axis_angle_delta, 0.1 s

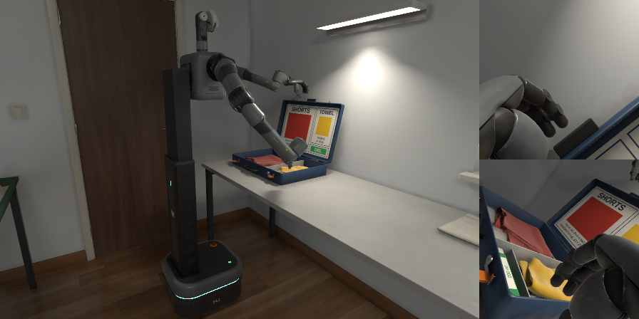R 361 -405 159, 25 36 -90, 53 73 43, 39, tips 17 19 123, 26 75 125, 6 75 124, -15 75 121. L 781 -37 508, 51 -8 -85, -85 11 -52, 38, tips 17 -20 123, 26 -74 125, 6 -74 125, -15 -75 121. Base. Camera -612 -1503 561, 50 83 -26, 86 -51 0

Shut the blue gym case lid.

right position: 0.0 0.0 0.0; gripper: 4.0; thumb: 0.0 0.0 0.0; index: 0.0 0.0 0.0; middle: 0.0 0.0 0.0; ring: 0.0 0.0 0.0
left position: 0.5 -0.1 -0.1; rotation: 0.24 0.45 0.86 0.9; gripper: 3.8; thumb: 0.0 0.0 0.0; index: 0.0 0.0 0.0; middle: 0.0 0.0 0.0; ring: 0.0 0.1 0.0
base: 0.0 0.0 0.0
